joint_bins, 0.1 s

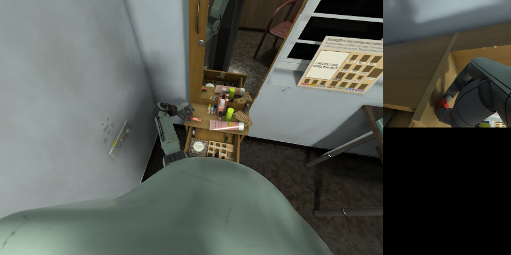R joints -33 26 60 -52 -76 30, 659 164 158, -2 -64 -76, 100 -4 1, 3, tips 20 41 148, 21 74 151, 8 52 82, -14 48 73. Torso joints 591. Base. Camera 95 17 1005, 50 13 -86, 25 -97 0

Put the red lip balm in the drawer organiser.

128 128 129 128 128 128 0 128 128 128 128 128 128 128 128 126 128 129 127 128 128 128 128
